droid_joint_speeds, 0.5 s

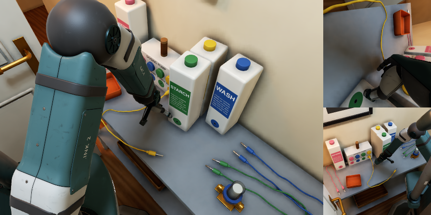R joints -55 39 118 -8 -75, 376 397 47, 62 -13 -77, -35 84 -42, 45, tips 19 7 123, 15 89 124, 6 43 74. Torso joints 705. Base. Camera 234 -94 760, 16 58 -80, 96 -28 -1

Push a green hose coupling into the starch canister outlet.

[-0.02, -0.13, 0.20, -0.09, 0.01, 0.70, 0.018, 0.017, -0.031, 0.003, -0.029, -0.033, 0.000, 0.000, 0.000, 0.000, 0.001, 0.000, -0.001]
